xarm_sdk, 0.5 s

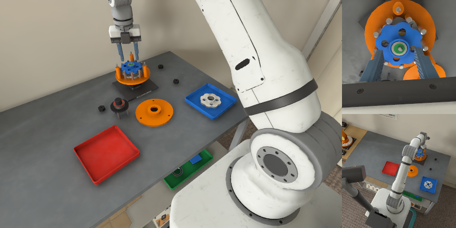R 706 -11 151, 0 0 -100, -47 -88 0, 49. Base. Camera 44 282 541, 55 -43 -72, -61 -80 0
arm.set_servo_cartesian([705.6, -10.7, 151.5, 179.8, 0.0, -28.0])
arm.set_gripper_position(377)
base.move(0.0, 0.0, 0.0)

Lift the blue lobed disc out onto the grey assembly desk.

arm.set_servo_cartesian([705.7, -10.6, 120.0, 179.8, 0.0, -28.0])
base.move(0.1, 0.0, 0.0)
